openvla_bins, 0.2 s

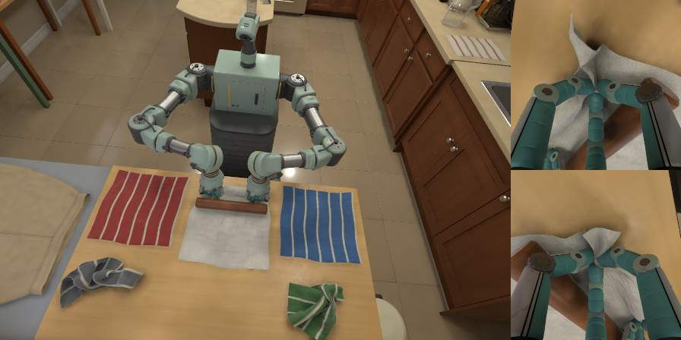R -172 92 1117, -7 58 81, 90 -32 30, 4, tips 0 -10 143, 8 5 143, -8 5 143. L 4 114 1118, -7 57 82, 82 50 -28, 3, tips 0 10 143, 8 -4 143, -8 -4 143. Base. Camera 1848, 7 -57 -82

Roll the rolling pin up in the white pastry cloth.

129 129 128 128 128 128 19 128 128 128 128 128 128 128 128 128 128 129 128 128 128 128 21 128 128 128 128 128 128 128 128 128 128 128 128
